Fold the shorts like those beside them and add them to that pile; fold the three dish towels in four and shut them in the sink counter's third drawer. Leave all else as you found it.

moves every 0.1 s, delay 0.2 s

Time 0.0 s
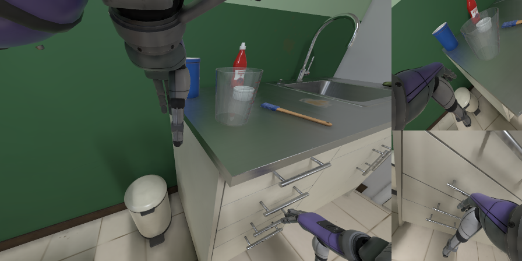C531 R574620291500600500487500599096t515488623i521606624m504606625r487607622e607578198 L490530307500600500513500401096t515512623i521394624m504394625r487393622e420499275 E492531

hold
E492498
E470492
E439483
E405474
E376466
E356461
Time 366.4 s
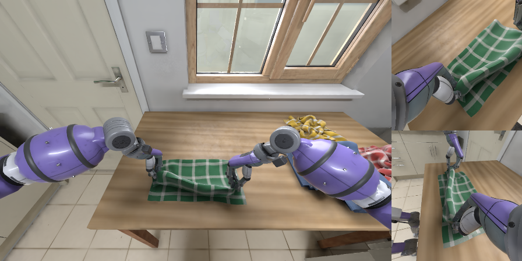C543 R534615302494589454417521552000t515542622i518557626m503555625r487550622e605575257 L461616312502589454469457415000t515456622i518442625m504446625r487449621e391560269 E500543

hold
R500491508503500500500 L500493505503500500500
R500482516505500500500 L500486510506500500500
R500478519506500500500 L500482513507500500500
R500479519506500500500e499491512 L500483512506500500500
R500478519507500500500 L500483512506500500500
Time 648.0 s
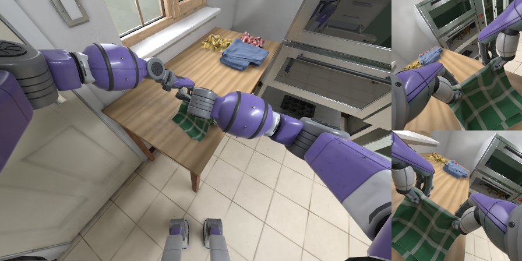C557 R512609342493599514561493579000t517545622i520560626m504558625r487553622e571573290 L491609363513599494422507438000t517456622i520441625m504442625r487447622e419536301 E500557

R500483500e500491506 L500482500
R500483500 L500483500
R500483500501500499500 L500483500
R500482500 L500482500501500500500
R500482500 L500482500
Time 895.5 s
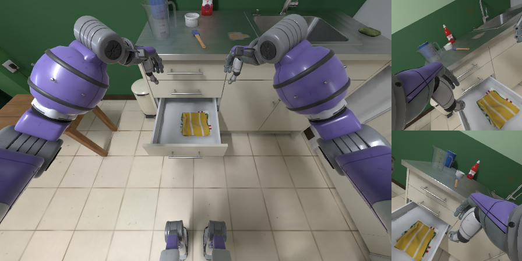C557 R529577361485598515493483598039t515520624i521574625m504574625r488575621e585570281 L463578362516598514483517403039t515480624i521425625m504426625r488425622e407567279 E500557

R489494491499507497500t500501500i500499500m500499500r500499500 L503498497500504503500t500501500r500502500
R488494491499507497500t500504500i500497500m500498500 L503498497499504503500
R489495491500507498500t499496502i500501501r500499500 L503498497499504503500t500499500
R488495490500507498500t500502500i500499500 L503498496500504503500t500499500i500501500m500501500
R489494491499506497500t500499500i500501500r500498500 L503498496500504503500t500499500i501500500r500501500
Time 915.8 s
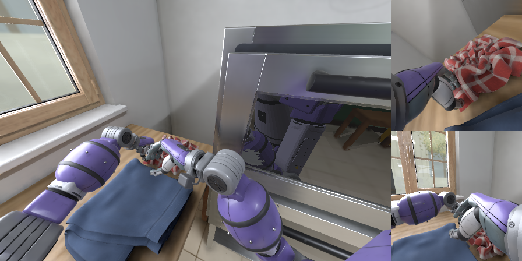C534 R467576317427568505466458584031t515524624i521569625m504570625r488571621e552610264 L443617365494600504467502406031t515476624i521431625m504430625r488429622e423573268 E480534

hold
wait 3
L500501500
hold
L500501500
hold
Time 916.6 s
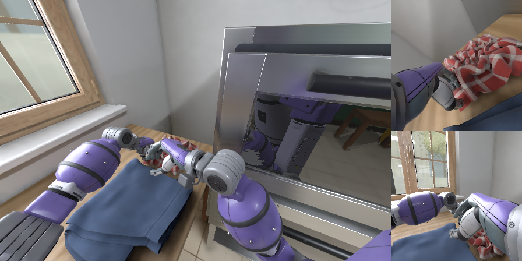C534 R467576317427568505466458584031t515524624i521569625m504570625r488571621e552610264 L443617365494600504467502406031t515476624i521431625m504430625r488429622e424573268 E480534

hold
hold
L500501500
hold
L500501500
hold
hold
Li500499500
L500501500
hold
L500502500
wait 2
L500503500
Li501499501
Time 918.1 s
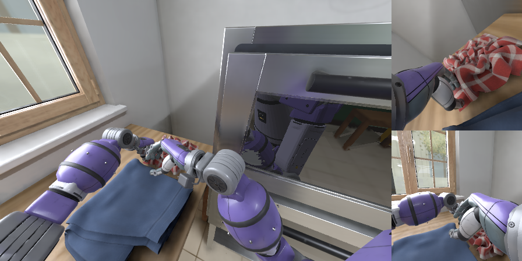C534 R467576317427568505466458584031t515524624i521569625m504570625r488571621e552610265 L443618365494600504467502406031t515477625i521430626m504430625r488429622e424573268 E480534

Lt500500501
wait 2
Li500499500
Lt500498500i500501500m500502500r500502500
hold
L499504500501500500500t500497500i500502500r500502500
Lt501494499i499503499r500505500
L499504499t501490498i499506499m500501500r500506500
L500504499501500499500t501485496i499508498m500503499
L500504500t502484496i500508498m500504499
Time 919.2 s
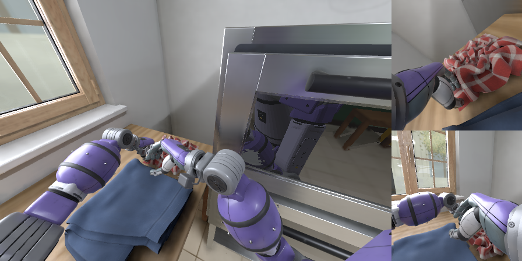C534 R467576317427568505466458584031t515524624i521569625m504570625r488571621e552610265 L443618365494600505467503406021t515470624i521435625m504432625r488436622e424573268 E480534

Lt502485495i500508498m500505499r500501500
L500502499501500500500t501488496i500507498m500504499r500502500
Lm500504499
Lt500495499i500506499r500503500
L499502500500500500500
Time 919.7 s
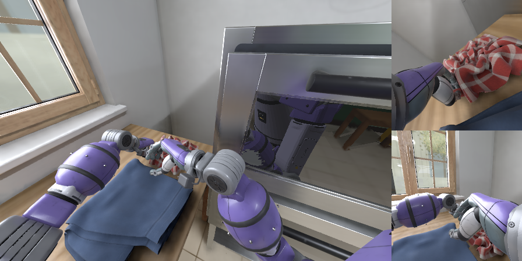C534 R467576317427568505466458584031t515524624i521569625m504570625r488571621e552610265 L443618365495600507467505406001t516456620i521441623m504437624r488438622e423575267 E480534

L499502500501500500500t500493497i500507498m500503499r500502500
Lt500493498m500504500r500502500
Lt500492497i500507498
L499502500500500500500t501491496i500508497m500504499
L499502499501500499500t501488495i499510497m500505498r500502500
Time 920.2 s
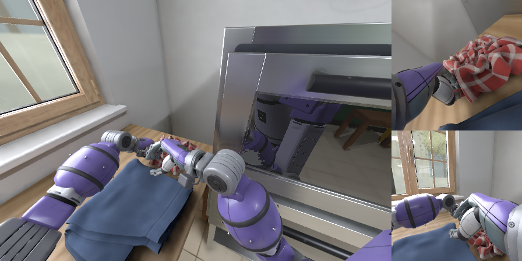C534 R467576317427568505466458584031t515524624i521569625m504570625r488571621e552610265 L443618365495600508467506406001t517456621i521442624m504438624r488442622e423575266 E480534

Lm500505498
Lt501485493i499512496m500506498
Lt502482492i500514495m501507498
L500502500501500500500r500501500
Lt502481491i499514494m500507497
Li499515494m500508497r500502500
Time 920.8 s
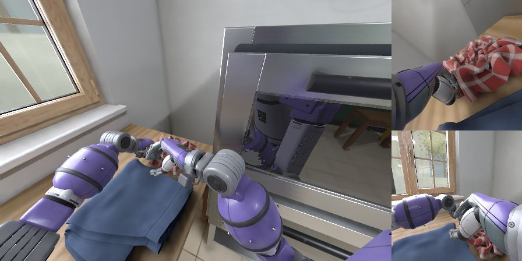C534 R467576317427568505466458584031t515524624i521569625m504570625r488571621e552610265 L443618365496599510467508406000t517455621i521442625m504440624r488444622e422576265 E480534

L499502500500500500500
L499502500501500500500
Lt502480490
hold
hold
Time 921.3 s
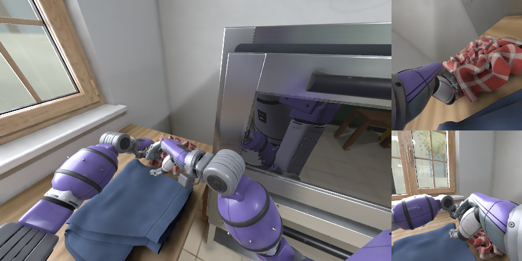C534 R467576317427568505466458584031t515524624i521569625m504570625r488571621e552610265 L443618365497599511467510406000t517456621i522442625m504441624r488446622e422576265 E480534

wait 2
L500500500
L500498501
L500496502i498516494
L500493502
L499486503
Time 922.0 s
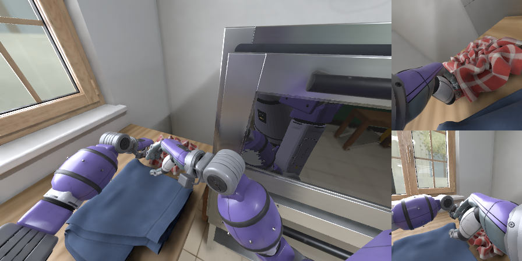C534 R467576317427568505466458584031t515524624i521569625m504570625r488571621e552610264 L443617365496599511467509406000t517455621i521442625m504441625r488446622e422576265 E480534

L498479505r500501500
L498475506
L498476506m500507497e497484508
L498476507
L498478506
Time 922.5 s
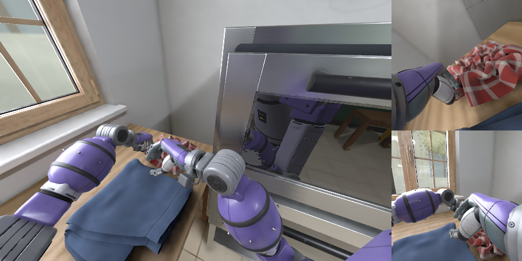C534 R467576317427568505466458584031t515524624i521569625m504570625r488571621e552610264 L442608367497599511467510406000t516456621i519442625m504441624r488446622e421571268 E480534

L500486503
hold
hold
hold
hold
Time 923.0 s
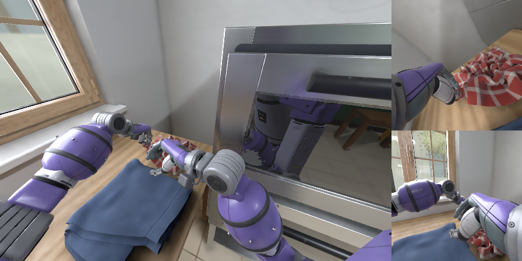C534 R467577317427568505466458584031t515524624i521569625m504570625r488571621e552610264 L442601369496599511467510406000t516456621i519442625m503441624r488446622e421567270 E480534

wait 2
L496486503501500499500
L493472505501499499500
L492464506502499499500
L493466506501499499500
L492465506502499499500
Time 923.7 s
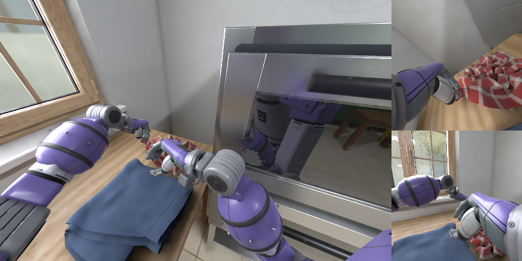C534 R467577317427568505466458584031t515524624i521569625m504570625r488571621e552610264 L439590371498599513468512406000t516456621i519442625m503441624r488447622e420563271 E480534

L492464506502499499500
L492465506502499499500
L492465506502499498500
L490465504503498498500
L489466501504497499500
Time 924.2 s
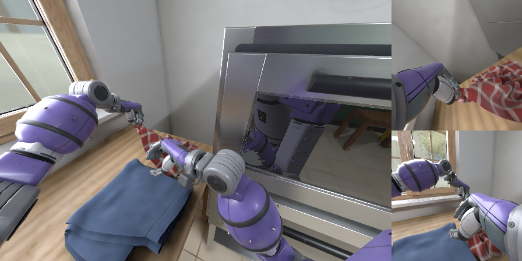C534 R467577317427568505466458584031t515524624i521569625m504570625r488571621e552610264 L435573374500599516470516406000t516456621i519442625m503441624r488447622e420552274 E480534

L488464500505496499500
L487464501505497498500
L487465501505497498500
L488465501505497498500
L488466501505497499500
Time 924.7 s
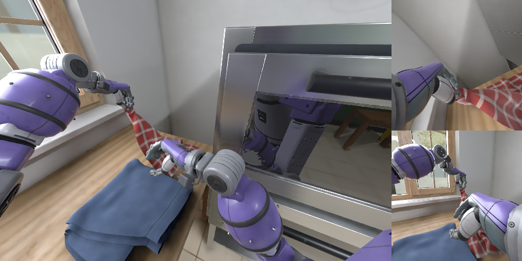C534 R467577317427568505466458584031t515524624i521569625m504570625r488571621e552610264 L429554375502597525476524406000t516456621i519442625m503441624r488446622e417545274 E480534

L488465501505497499500
L488465501505496498500
L488466500505496498500
L487468496505496499500e493486496
L487471492505495499500e488491492
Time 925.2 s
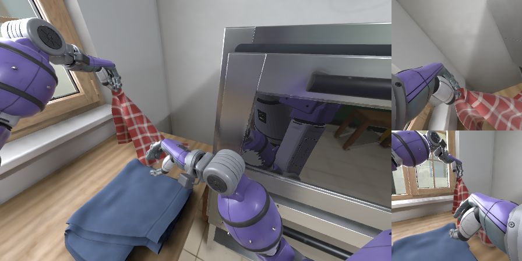C534 R467577317427568505466458584031t515524624i521569625m504570625r488571621e552610264 L422534376503594534483534408000t516456621i519442625m503441624r488447622e416536274 E480534

L487472490506495499500
L487472489506495499500
L487472489506495499500
L487472490506495498500
L487472490506495498500
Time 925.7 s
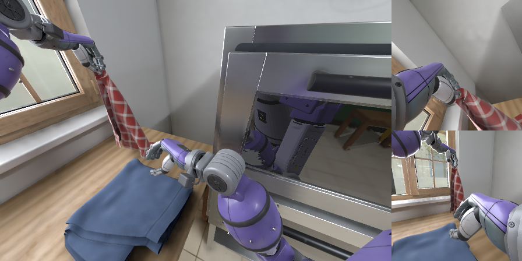C534 R467576317427568505466458584031t515524624i521569625m504570625r488571621e552610265 L416520371501590543491543410000t516456621i519442625m503441624r488447622e410532270 E480534

L487473490505495499500
L487473490505495499500
L487473489505495499500m501507497
L487477483505494499500
L485481478504493500500
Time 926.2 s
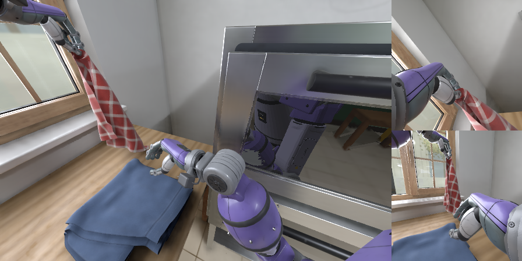C534 R467576317427568505466458584031t515524624i521569625m504570625r488571621e552610265 L409505366499585552501552415000t516456621i519442625m504441624r488447622e407528267 E480534

L484485475503493501500
L484485475503493501500
L485485475503493500500
L485484475504493500500
L485484475504493501500
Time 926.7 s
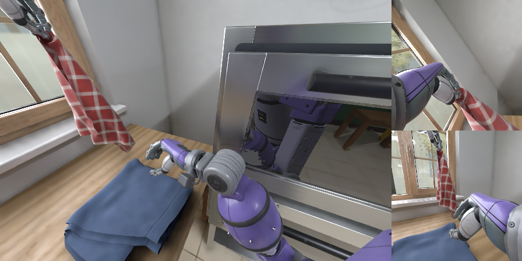C534 R467576317427568505466458584031t515524624i521569625m504570625r488571621e552610265 L400496354492582557511558419000t516456621i519442625m504441624r488447622e399529261 E480534

L485485475503493501500
L486489474502494500500e487496484
L488494473501495500500e487500483
L488497473501495500500
L488497474501495500500
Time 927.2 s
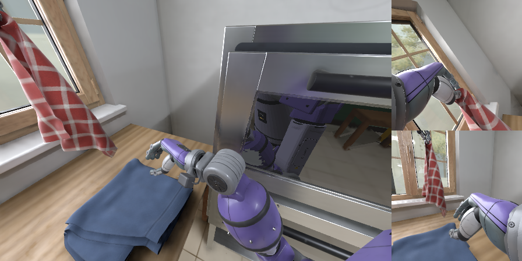C534 R467576317427568505466458584031t515524624i521569625m504570625r488571621e552610265 L393489340484578560520562424000t516456621i519442625m504441624r488447622e393529253 E480534

L488498474500496501500
L489497473500496501500
L489497473501495500500
L490497476501495500500
L493499485
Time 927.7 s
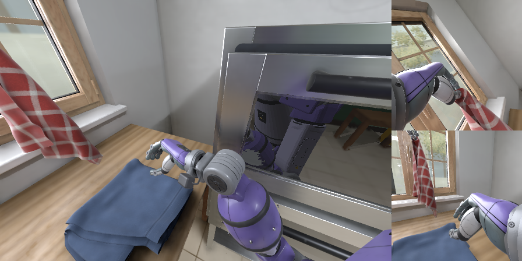C534 R467576317427568505466458584031t515524624i521569625m504570625r488571621e552610265 L386488324477577560527564428000t516456621i519442625m504441624r488447622e387531244 E480534

Li501516493
hold
Lt502479490
hold
Lm500508497
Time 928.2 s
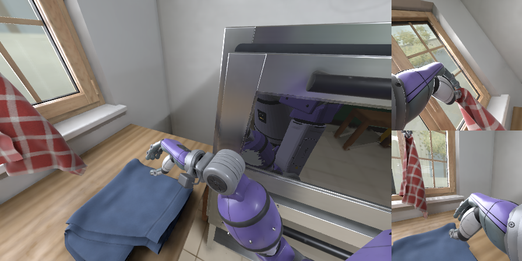C534 R467576317427568505466458584031t515524624i521569625m504570625r488571621e552610264 L384488322476577560528564428000t517456621i522443625m504441625r488447622e386531242 E480534

hold
hold
hold
Li498516493
hold
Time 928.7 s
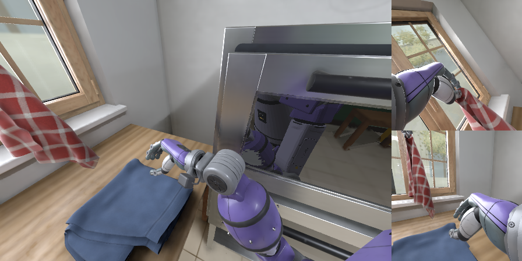C534 R467576317427568505466458584031t515524624i521569625m504570625r488571621e552610264 L384488322476577560528564428000t517455622i522443625m504441625r488447622e386531242 E480534

hold
hold
hold
B499500501
B496501510
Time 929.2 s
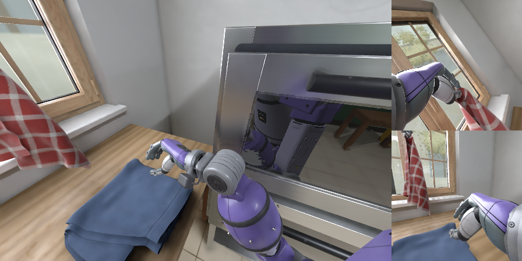C534 R467576317427568505466458584031t515524624i521569625m504570625r488571621e552610264 L384488322476577560528564428000t517455622i522443625m504441625r488447622e386531242 E480534

B491503524
B485506541
B480507554
B476508565
B474509570
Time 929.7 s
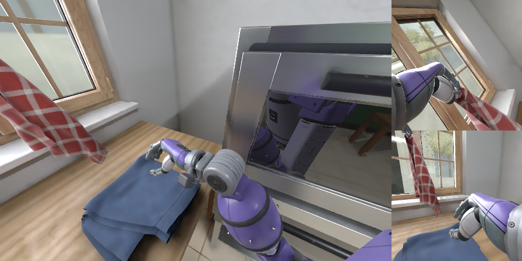C534 R467577317427568505466458584031t515524624i521569625m504570625r488571621e554610264 L384488322476577559528564428000t517455622i522443625m504441625r488447622e387531246 E480534

B473509570
B474508568
B477507561
B481506550
B487505535
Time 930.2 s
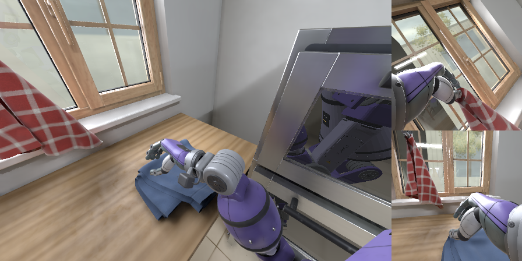C534 R467576317427568505466458584031t515524624i521569625m504570625r488571621e552610265 L384488322477577560528564429000t517455622i522443625m504441625r488447622e386531242 E480534

B493503520
B497502507
B497504503
B492508505
B486513510
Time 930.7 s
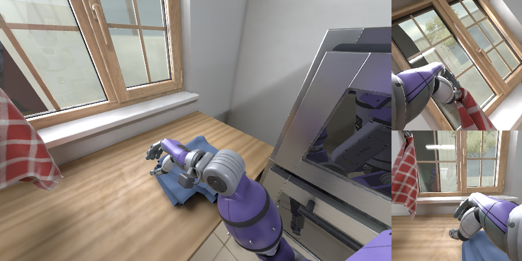C534 R467577317427568505466458584031t515524624i521569625m504570625r488571621e552610264 L384488322476577559528564428000t517455622i522443625m504441625r488447622e386531242 E480534

B481518515
B477522518
B474525521
B470528523
B466531526
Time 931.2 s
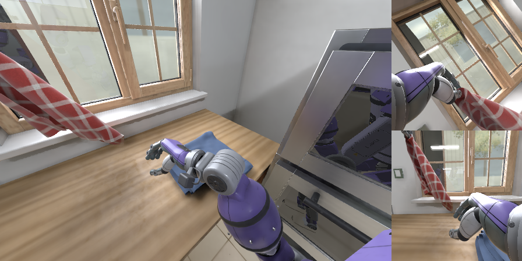C534 R467577317427568505466458584031t515524624i521569625m504570625r488571621e554610266 L384488322476577559528564428000t517455622i522443625m504441625r488447622e387531245 E480534

B464533527
B462535529
B461537531
B460537531
B459538531
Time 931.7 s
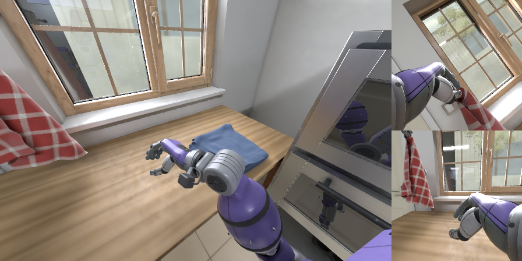C534 R467576317427568505466458584031t515524624i521569625m504570625r488571621e552610264 L384488322476577560528564428000t517455622i522443625m504441625r488447622e386531242 E480534

B460537531
B461537531
B463535529
B465533527
B468530525
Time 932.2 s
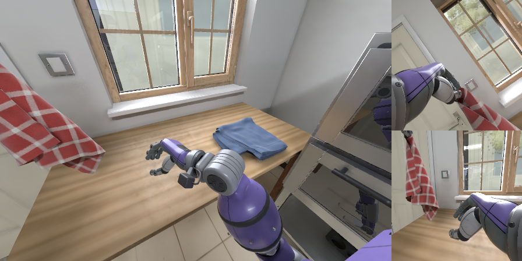C534 R467576317427568505466458584031t515524624i521569625m504570625r488571621e552610265 L384488322477577560528564428000t517455622i522443625m504441625r488447622e386531242 E480534

B471527522
B474524520
B478521517
B482517514
L501500502 B487513511
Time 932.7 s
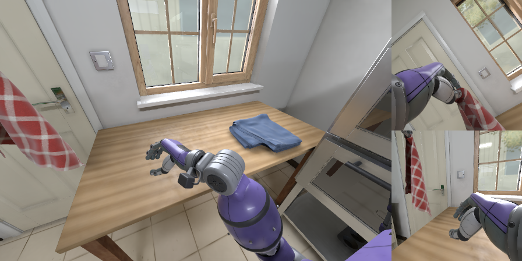C534 R467576317427568505466458584031t515524624i521569625m504570625r488571621e552610265 L384488322477577560528564428000t517455622i522443625m504441625r488447622e386531243 E480534

B492508507
hold
hold
hold
hold
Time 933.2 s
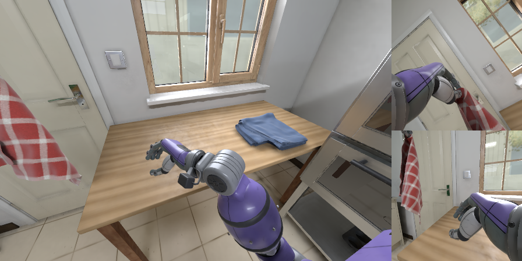C534 R467576317427568505466458584031t515524624i521569625m504570625r488571621e552610265 L384488322477577560528564428000t517455622i522443625m504441625r488447622e386531242 E480534

hold
hold
hold
hold
hold
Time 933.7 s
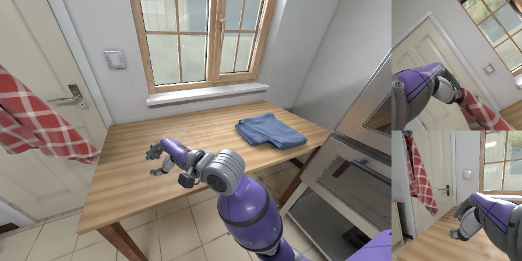C534 R467576317427568505466458584031t515524624i521569625m504570625r488571621e552610264 L384488322476577560528564428000t517455622i522443625m504441625r488447622e386531242 E480534

E505499
E524495
E554488
E581482
E592479
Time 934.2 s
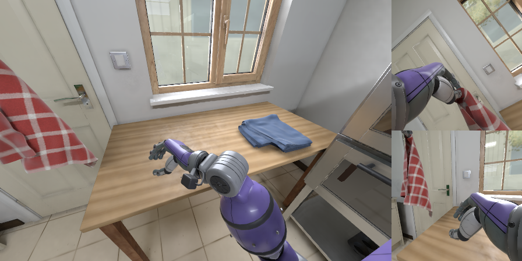C533 R474577319427568511473458587031t515524624i521569625m504570625r488571621e555610260 L392488331481577561522564426000t517455622i522443625m504441625r488447622e387532251 E484533

E579482
E551488
hold
hold
hold
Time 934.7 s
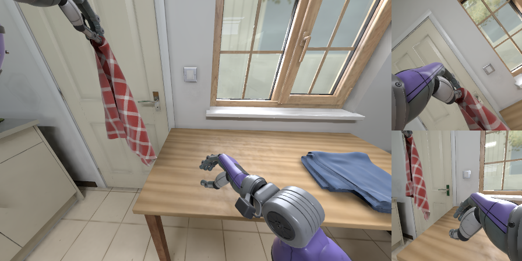C528 R508579322436568536506458590031t515524624i521569625m504570625r488571621e562612238 L435490362504577564494564423000t517455622i522443625m504441625r488447622e402533289 E505529

hold
hold
hold
hold
hold
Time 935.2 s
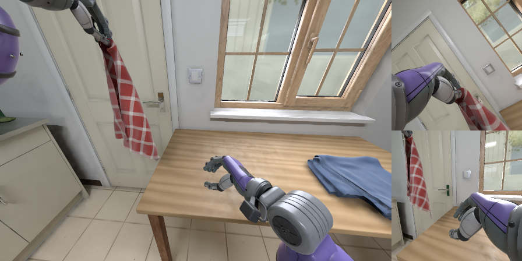C528 R509579322436568536507458590031t515524624i521569625m504570625r488571621e562612237 L436490362505577564493564423000t517455622i522443625m504441625r488447622e403533290 E506529

hold
hold
hold
hold
hold
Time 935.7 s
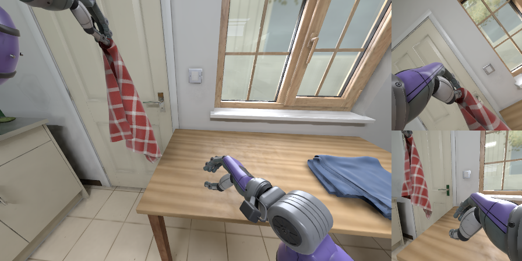C528 R509579322436568536507458590031t515524624i521569625m504570625r488571621e562612237 L436490362505577564493564423000t517455622i522443625m504441625r488447622e403533290 E506529

hold
hold
hold
hold
hold
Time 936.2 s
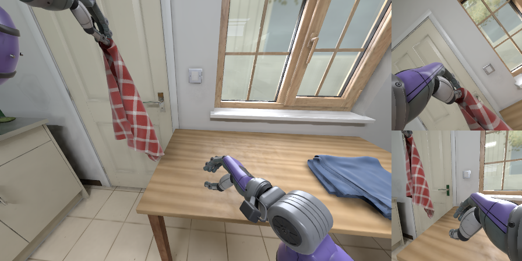C528 R509579322436568536507458590031t515524624i521569625m504570625r488571621e562612237 L436490362505577564493564423000t517455622i522443625m504441625r488447622e403533290 E506529

hold
hold
hold
hold
hold
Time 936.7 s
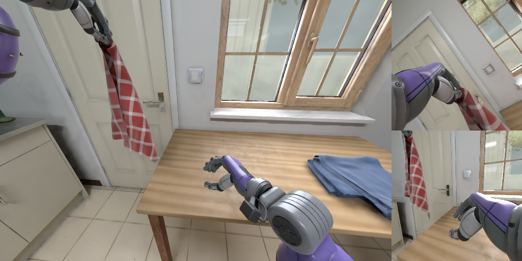C528 R509579322436568536507458590031t515524624i521569625m504570625r488571621e562612237 L436490362505577564493564423000t517455622i522443625m504441625r488447622e403533290 E506529

hold
hold
hold
hold
hold
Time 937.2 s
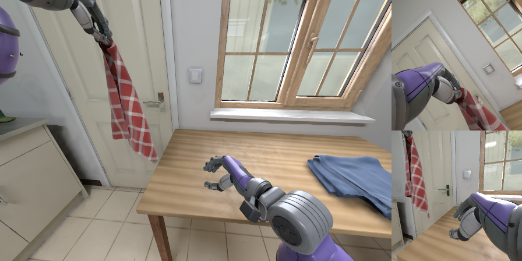C528 R509579322436568536507458590031t515524624i521569625m504570625r488571621e562612237 L436490362505577564493564423000t517455622i522443625m504441625r488447622e403533290 E506529

hold
hold
hold
hold
hold
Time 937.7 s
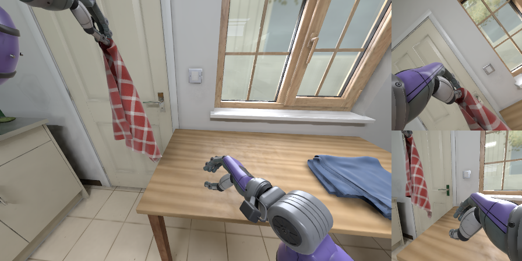C528 R509579322436568536507458590031t515524624i521569625m504570625r488571621e562612237 L436490362505577564493564423000t517455622i522443625m504441625r488447622e403533290 E506529

hold
hold
hold
hold
hold
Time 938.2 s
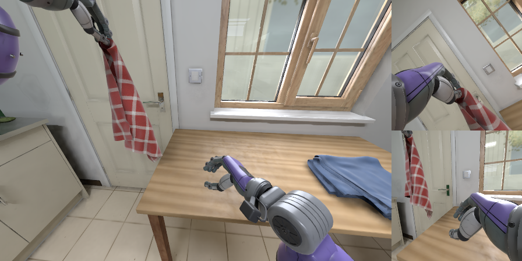C528 R509579322436568536507458590031t515524624i521569625m504570625r488571621e562612237 L436490362505577564493564423000t517455622i522443625m504441625r488447622e403533290 E506529

hold
hold
hold
hold
hold
